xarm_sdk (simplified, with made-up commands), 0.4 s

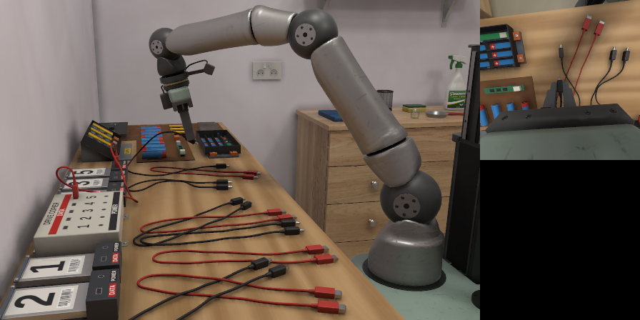R 452 -341 88, -23 0 -97, -1 100 0, 11. Camera 538 867 335, -17 -95 -25, -99 17 0
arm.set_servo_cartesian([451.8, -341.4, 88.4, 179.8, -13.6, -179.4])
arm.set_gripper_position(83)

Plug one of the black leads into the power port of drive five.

arm.set_servo_cartesian([499.1, -328.5, 103.4, 180.0, 3.4, -179.0])
arm.set_gripper_position(0)
